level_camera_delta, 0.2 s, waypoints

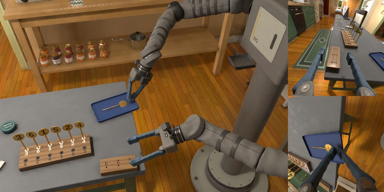R -81 848 869, -40 90 -19, 81 44 38, 0. L -55 780 518, -93 34 -15, -16 0 99, 80. Camera 1693, -1 69 72, 100 2 0

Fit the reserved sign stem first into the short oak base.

R480482490500500500501 L500500500
